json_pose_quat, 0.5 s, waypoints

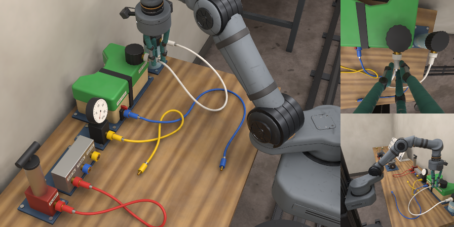R 602 -142 153, 0 -14 -99, 71 -70 10, 20. Base. Camera 163 832 989, 26 -65 -71, -92 -38 1
{"arm": {"position": [0.602, -0.142, 0.153], "rotation": [0.066, 0.921, 0.383, -0.026], "gripper": 0.020}, "base": [0.000, 0.000, 0.000]}

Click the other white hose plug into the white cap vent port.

{"arm": {"position": [0.599, -0.142, 0.155], "rotation": [0.062, 0.921, 0.383, -0.026], "gripper": 0.036}, "base": [0.000, 0.000, -0.001]}
